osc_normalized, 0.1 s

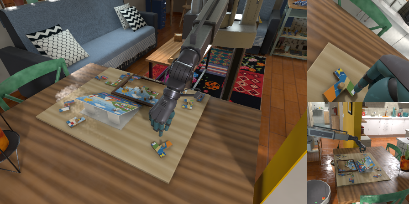R 788 -58 72, 0 0 -100, 96 -28 0, 7, tips 15 29 122, 15 66 123, 6 36 87, -9 31 78, -19 32 70. Base. Camera 1240 93 596, -72 -31 -63, -39 92 0

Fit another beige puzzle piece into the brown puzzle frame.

[0.014, 0.010, -0.006, -0.003, -0.002, -0.024, 0.85, 0.000, 0.000, 0.000, 0.000, 0.000, 0.000, 0.000, 0.000, 0.000, 0.000, 0.000, 0.000, 0.000, 0.000, 0.000, 0.000, 0.000, 0.000]
